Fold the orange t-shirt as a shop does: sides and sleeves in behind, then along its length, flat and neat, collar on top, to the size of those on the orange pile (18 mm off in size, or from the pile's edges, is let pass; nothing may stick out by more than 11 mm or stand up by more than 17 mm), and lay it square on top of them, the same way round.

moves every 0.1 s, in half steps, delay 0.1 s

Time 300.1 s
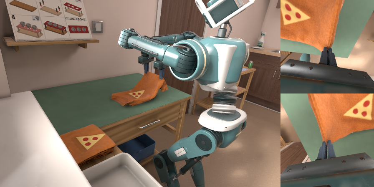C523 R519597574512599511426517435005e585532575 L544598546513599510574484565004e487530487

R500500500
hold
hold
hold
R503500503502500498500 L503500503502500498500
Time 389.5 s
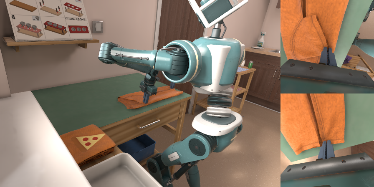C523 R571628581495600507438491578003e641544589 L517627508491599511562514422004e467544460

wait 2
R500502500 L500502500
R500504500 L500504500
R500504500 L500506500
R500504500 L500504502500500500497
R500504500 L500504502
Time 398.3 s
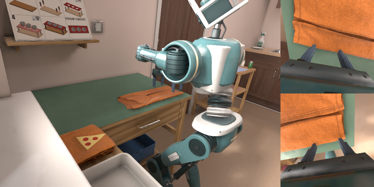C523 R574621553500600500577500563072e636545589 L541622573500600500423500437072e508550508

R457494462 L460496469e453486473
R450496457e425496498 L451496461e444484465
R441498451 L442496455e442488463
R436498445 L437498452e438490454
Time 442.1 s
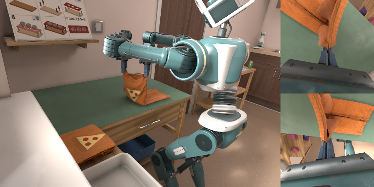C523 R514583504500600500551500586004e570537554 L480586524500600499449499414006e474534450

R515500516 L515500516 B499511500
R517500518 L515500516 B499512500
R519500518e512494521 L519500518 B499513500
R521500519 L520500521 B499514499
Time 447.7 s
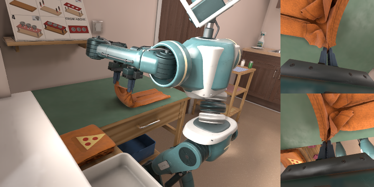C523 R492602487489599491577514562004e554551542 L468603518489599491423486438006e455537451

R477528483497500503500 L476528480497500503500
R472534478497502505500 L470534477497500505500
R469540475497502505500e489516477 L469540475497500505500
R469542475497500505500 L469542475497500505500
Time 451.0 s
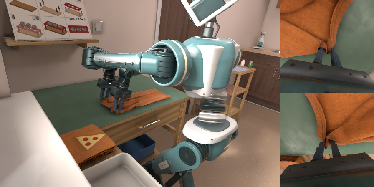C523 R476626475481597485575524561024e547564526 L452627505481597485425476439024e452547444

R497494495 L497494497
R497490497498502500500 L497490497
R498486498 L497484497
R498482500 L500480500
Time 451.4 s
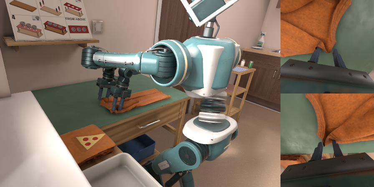C523 R476624474481597484576524560036e546564525 L451625504481597485425476439040e452547443

R500474500 L502474500500502498500
R502468500502500498500 L502470500
R503464503 L503464503500500498500
R507460504503500497500 L505460505503498497500
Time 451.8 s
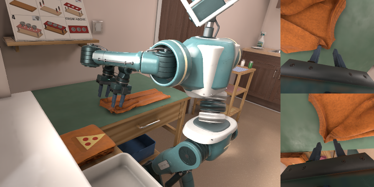C523 R476618474482597485576523561040e546561526 L451620504482597485424477439040e452544441

R514456511506500493500 L512458509506500493500
R521454517508498490500e494466507 L521454515508500490500
R531452525509500486500e499460514 L533450526509500488500e502478500
R540448533511500486500 L540448533509500486500e504478511
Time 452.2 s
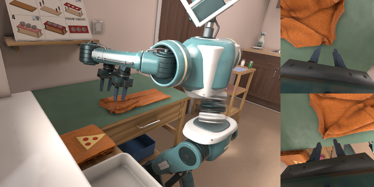C523 R479609477488599490577516562040e545556528 L454610507487599490423484438040e451541440

R542450534509500488500 L541450535509500488500e505482515
R538458531506500491500 L538458531508500491500e505488515
R529468525506500493500 L532468523506500493500e505488515
R523478517505500495500 L525478518503500495500
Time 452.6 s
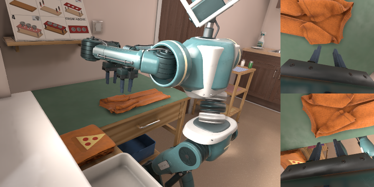C523 R488599483495600496578507562040e547549533 L463600514495600496422494437040e452537442

R512488509503500497500 L512488511503500497500
hold
hold
hold
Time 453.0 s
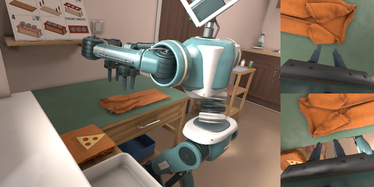C523 R490597485497600497578504562040e548547535 L465598516497600498422496437040e453536444

R499502504500494500488 L499502506500500500496
R500502510500488500500 L497504514498500500500
R501504516498482500500 L495504522498500498500
R502506521498476500500 L494506527498500498500
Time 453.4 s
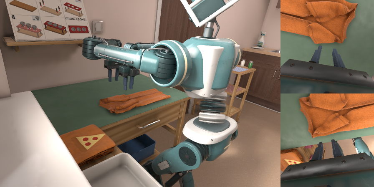C523 R490597487497600497574504567028e548547535 L464599517498600497422496437036e453536445

R501510525498468500500 L493508533497500495500
R500512527498462500500 L494510540497500495500
R500512529498460500500 L491510541497500495500
R500512529500460500500 L492510539497500497500
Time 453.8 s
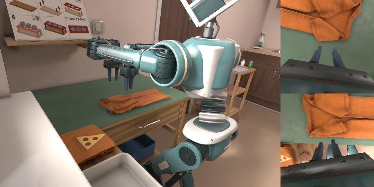C523 R490599492499600495556505583028e550548538 L463600525501600495422497437036e455538452

R500512529500462500500 L492510535497500497500
R500514527498462500500 L492510535497500495500
R501516523498460500500 L493510533497500495500
R501516523498460500500 L493510531497500495500
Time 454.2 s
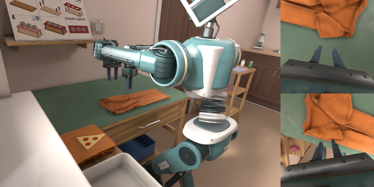C523 R490602498501600494530506595028e552550541 L461602533504600492422498437036e460540461

R501514523498460500500 L494510527
R500516520498460500500 L495510525497500497500
R500516518500460500500e500498502 L497510524497500495500
R501516516500462500500 L498510520497500495500
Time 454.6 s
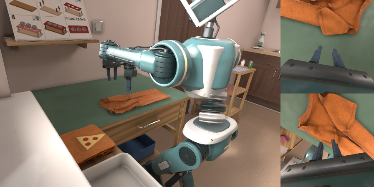C523 R490605502503600493501507600028e554552542 L460605538507599489422499437036e465543469

R499516516498462500500 L497510516497500497500
R499518514498460500500 L497510514497500497500
R499518512498462500500 L498510510497500495500
R498518510498464500500 L500510508
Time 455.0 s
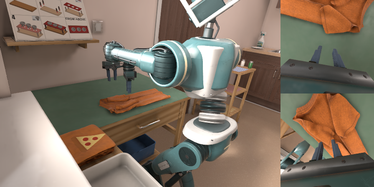C523 R490609505506600494473508596028e554553542 L459607542510599487422499437036e471545476

R498518508496468499500 L501512506498500498500
R498520508496472501500 L499512504
R498522508496472501500 L499510504498500500500
R498522508496472499500 L499510504498500500500
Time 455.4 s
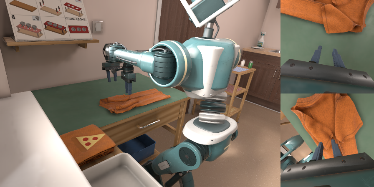C523 R490613507507599492452510587028e554555542 L459609543512598486422500437036e474547479

R499522506496474499500 L501512504
R499524506496474501500 L500512502498500498500
R499522504496478501500 L500510502
R499518504498482500500 L500508502498500500500
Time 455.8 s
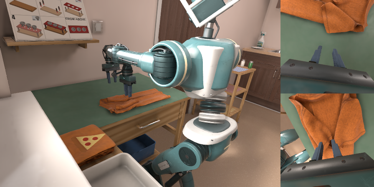C523 R490618509509599491436513575028e554558541 L459612543513598484422500437036e478549482

R498512502498486500500
R500508500498490500500 L500502500
R500506500500494502500 L500502500
hold
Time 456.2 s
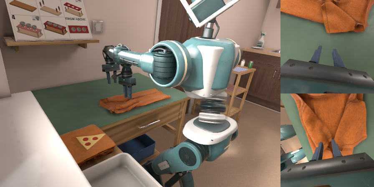C523 R489621509510599490429514569028e553559540 L459613544513598484422500437036e480550483

R500500500500500500500
hold
R500500500
R500504502
R500510502
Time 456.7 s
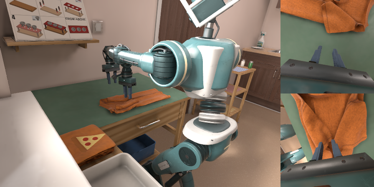C523 R489621509510599490428514568028e554559540 L459613544513598484422500437036e480550483

R498518502
R498522500e497504495
R498520500
R500514502500502500500
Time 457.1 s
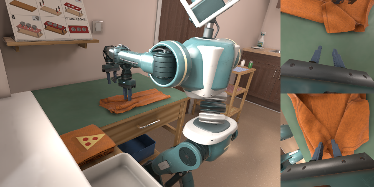C523 R489625509510599490428514568028e553561540 L459613544513598484422500437036e480550483

hold
hold
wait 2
R500502500
R500504500
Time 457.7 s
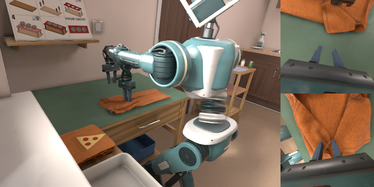C523 R489626509510599490429514569028e553561539 L459613544513598484422500437036e480550483

R500508500
R498510500500498500500
R498510500
R500508500
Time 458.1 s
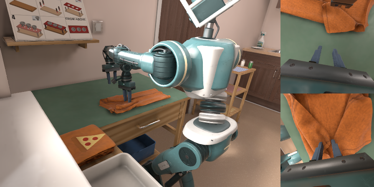C523 R489628509510599490429514569028e553562539 L459613544513598484422500437036e480550483

R500506500
hold
hold
R500500500
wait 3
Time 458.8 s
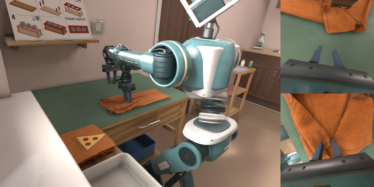C523 R489628509510599490428514568028e553562538 L459613544513598484422500437036e480550483

hold
hold
R500500500500500500490
R500500500500500500490
R500500500500500500490
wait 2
R500502500500500500497
hold
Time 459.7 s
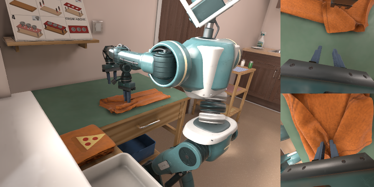C523 R489628509510599490428514568018e553562539 L459613544513598484422500437036e480550483

hold
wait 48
R500500500500500500492
R500500500500500500492
R500500500500500500495
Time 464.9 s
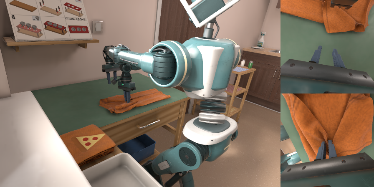C523 R489628509510599490428514568006e553562539 L459613544513598484422500437036e480550483

hold
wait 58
R500496500
R500492500500498500500
R500488500500496500500
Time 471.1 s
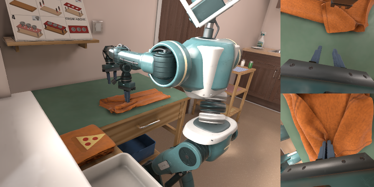C523 R489628509510599490428514568004e553562539 L459613544513598484422500437036e480550483

R498484500500496500500
R494478501500496500500
R491474502500494502500
R489472502502492502500
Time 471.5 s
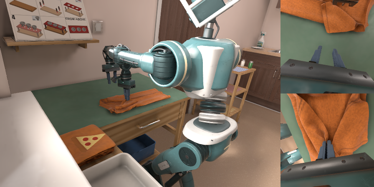C523 R488624509510599491426514566004e553561539 L459613544513598484422500437036e480550483

R489472504501490504500
R485474503503490505500
R487480503503492505500
hold
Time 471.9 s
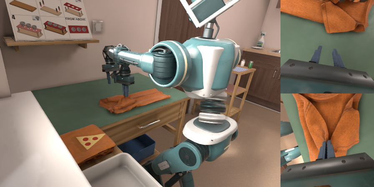C523 R485618510508599493422511561004e552557538 L459613544513598484422500437036e480550483

hold
hold
hold
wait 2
R498498502 L495498495502500502500
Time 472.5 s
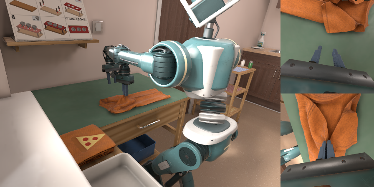C523 R485618510507599493421510560004e551557538 L459613544513598484422500437036e480550483

R493496503500498500500 L490494488505500505500
R489494502 L482490478509500506500
R489494502502496502500 L479488473511500506500
R489494504502496502500 L480488471510500508500
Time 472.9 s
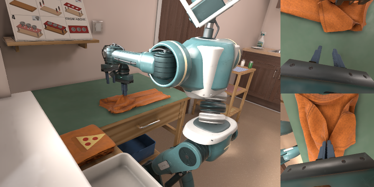C523 R484617511507600493420510560004e551556537 L457611540509599488422500437036e472548476

R489494506502496502500 L480488471510500508500
R487492503502496502500 L480486471510500508500
R487494503502496502500 L480488471510498508500
R491494502 L485490476509498506500
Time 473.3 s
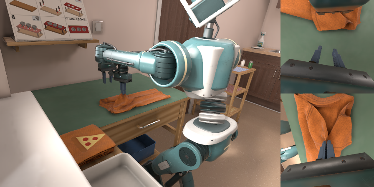C523 R481615511506600495418508557004e550555536 L452608534503600496422500437036e462546464

R493496503500498500500 L487494483505500503500
R496498501500498500500 L493496492
hold
L500500500500500500500
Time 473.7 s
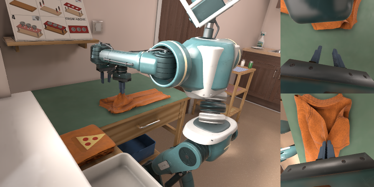C523 R480615512505600495417507556004e549555534 L450607531500600500422500437036e458545457

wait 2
R497502503500498500500 L496500499
R491502504500494500500 L490500498
R485502505500490500500 L485500495
R481500504500488502500 L481500494502500502500
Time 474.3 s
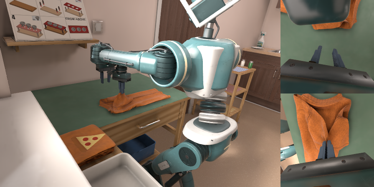C523 R479615512505600495416507554004e548555533 L449607531500600500422500437036e458545457

R478500506500488502500 L479500493
R478502506500488502500 L480500496
R483502504500490500500 L484500497e498490500
R489502504500492500500 L488500497e498490500
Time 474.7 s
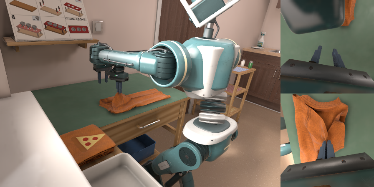C523 R474615514505600495412507547004e545554528 L445607530499600501422500437036e457545456

Le500496500
hold
hold
hold
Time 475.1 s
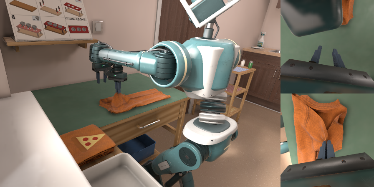C523 R473615514505600495410507544004e544554526 L444607529499600501422500437036e457544456

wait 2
R500498498502500502500 L502500500500496500490
R501496496503502503500 L504500501498492500500
R503492495503502505500 L506500499498488500500
R506490493505504505500 L508500500498484498500
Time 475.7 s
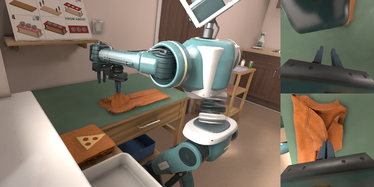C523 R473615513504600497411505545004e545554527 L444607530499600500425499434026e457544456

R508488493507506506500 L510500500497480497500
R508488491509506508500 L512502503496478499500
R508488491508506510500e511484525 L514502503496476499500
R508488490508506510500 L516502501497474497500
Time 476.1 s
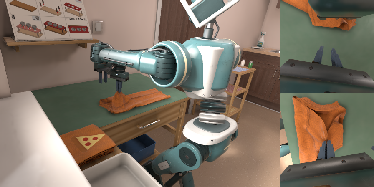C523 R475612512498600502412497548004e547553532 L447607530501600498435499424026e458544457

R508488490509506508500 L516502501497474497500
R508490490509506508500 L516504501496474499500
R508490490509506508500 L516504501496476499500
R510490490509506508500 L518504502496476499500
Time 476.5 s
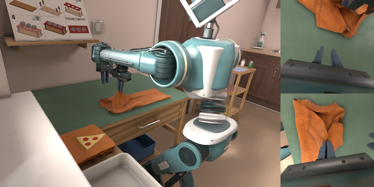C523 R477610510492599508415489552004e549550535 L450608530503600495451497413026e459544459

R508490490510506508500 L518504502497474497500
R508492491510506510500 L518504502497474497500
R508492491508508510500 L518506502498474500500
R510492492506508510500 L520508504497472503500
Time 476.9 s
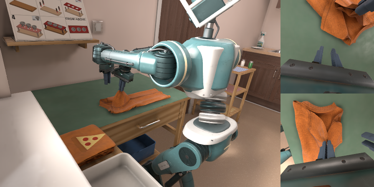C523 R479608507485598516419479554004e550548537 L454609530506600493468495405026e459545460

R508492491508508510500 L522512505497470503500
R508492491508506510500 L522516503497470503500
R508492491508508510500 L522520503499470504500e502502502
R508494491508508510500 L524522503499470504500e503498505
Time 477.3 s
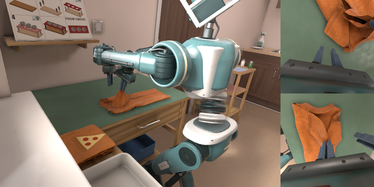C523 R480606506479595522424470557004e550546539 L458612531505600493490493401026e460546461

R508494491508508510500 L524522503499470504500e503506505
R508494490508506510500 L524526503497468503500e506512510
R508496491508506510500 L524530503497468503500
R508494491506508510500 L525530505499470504500
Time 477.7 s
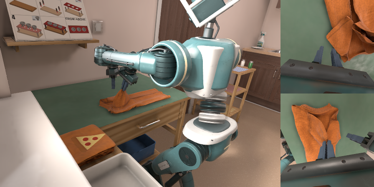C523 R482605504474592529429461559004e550545539 L463617532504600492513492401026e461548462

R506496493507508508500 L524528503499474504500
R506496493507506508500 L518522502500480502500
R505498495505504505500 L514516503500484502500
R503498497503502503500 L512512503500488502500
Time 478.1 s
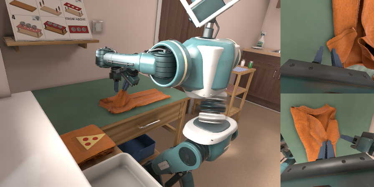C523 R483604502470589535435454561004e550544538 L468622532503600492530491405026e462550464

L506508501
R500500500
L500500500
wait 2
R500500500500500502500 L500504500
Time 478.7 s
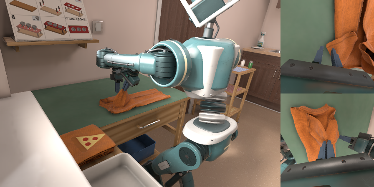C523 R484604502469588536436453560004e549543537 L469624533503600492534491406026e462551465

L500512498
L503520497
L503524497
L503522497500500498500
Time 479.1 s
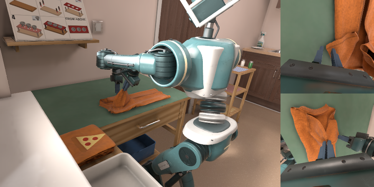C523 R484604502469588536436453560004e550543538 L470626532503600492534491406026e463552464

L503516497
hold
L500502500
hold
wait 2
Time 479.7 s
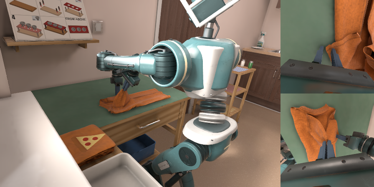C523 R484604502469588535436453561004e550543538 L470629532504600492534491406026e463554464

hold
L502502500
hold
L500504500
hold
L500504500
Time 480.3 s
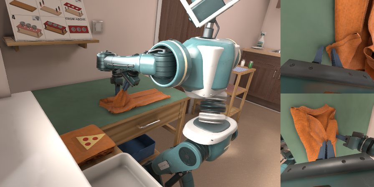C523 R484604502469588535436453560004e550543538 L470630532504600492534491406026e463555464

hold
L500504500
hold
hold
